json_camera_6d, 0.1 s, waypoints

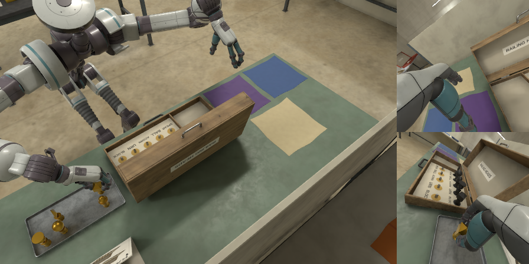R -418 222 1095, 4 61 79, 98 -18 9, 29, tips 21 31 153, 30 80 155, 5 81 154. L 118 -338 1198, 4 61 79, -74 -52 43, 119, tips 22 14 152, 30 -130 154, 6 -130 154. Base. Camera 1056, -4 -61 -79
{"right": {"position": [-0.418, 0.222, 1.095], "rotation": [-0.203, -0.771, 0.603, 0.978, -0.184, 0.094], "gripper": 0.029, "thumb": [0.021, 0.031, 0.153], "index": [0.030, 0.080, 0.155], "middle": [0.005, 0.081, 0.154]}, "left": {"position": [0.118, -0.338, 1.198], "rotation": [-0.674, 0.601, -0.430, -0.738, -0.519, 0.431], "gripper": 0.119, "thumb": [0.022, 0.014, 0.152], "index": [0.030, -0.130, 0.154], "middle": [0.006, -0.130, 0.154]}, "base": [0.000, 0.000, 0.000]}

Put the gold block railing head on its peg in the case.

{"right": {"position": [-0.419, 0.199, 1.066], "rotation": [-0.189, -0.774, 0.604, 0.981, -0.173, 0.087], "gripper": 0.015, "thumb": [0.022, 0.046, 0.150], "index": [0.029, 0.070, 0.152], "middle": [0.006, 0.076, 0.152]}, "left": {"position": [0.117, -0.339, 1.198], "rotation": [-0.674, 0.601, -0.430, -0.738, -0.518, 0.432], "gripper": 0.119, "thumb": [0.022, 0.014, 0.152], "index": [0.030, -0.130, 0.154], "middle": [0.006, -0.130, 0.154]}, "base": [0.000, 0.000, 0.000]}
